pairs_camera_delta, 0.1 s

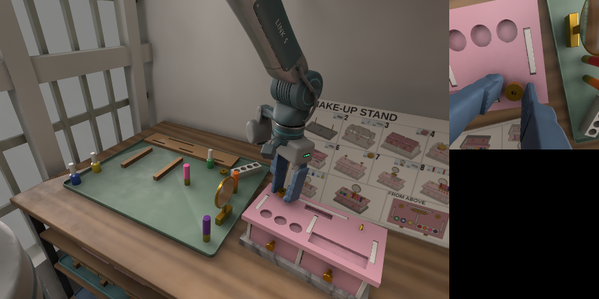R 133 94 608, -3 87 49, -49 -44 75, 32. Base. Camera 483, 4 -87 -49

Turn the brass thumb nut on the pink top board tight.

position x=-5 y=+3 z=-4 rotation rx=+0.8 ry=-25.7 rz=-13.9 grip=-1
